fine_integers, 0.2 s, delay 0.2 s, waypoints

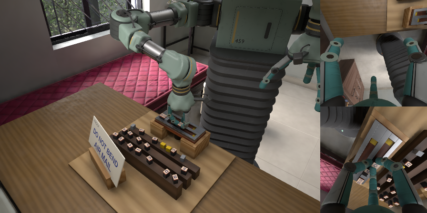R 420 -203 117, -11 3 -99, 93 -35 -12, 10, tips 0 -12 147, 13 6 149, -12 5 148. L 462 110 344, 0 0 -100, 0 -100 0, 142, tips 0 82 147, 71 -41 147, -71 -41 147. Base. Camera 1075 -83 659, -78 -24 -58, -30 95 0
41953,-20313,11730,-25096,-17323,1125,1047,0,-1176,14699,1316,614,14850,-1245,503,14786,46227,11016,34436,-31411,-35,38,14210,0,8201,14656,7110,-4105,14652,-7109,-4104,14653,0,0,0

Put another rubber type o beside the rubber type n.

41657,-20114,11353,-25878,-17838,249,0,0,-1154,14693,547,531,14583,-514,362,14549,46208,11015,34445,-31419,-35,18,14210,0,8202,14656,7110,-4105,14652,-7109,-4104,14653,38,-23,0
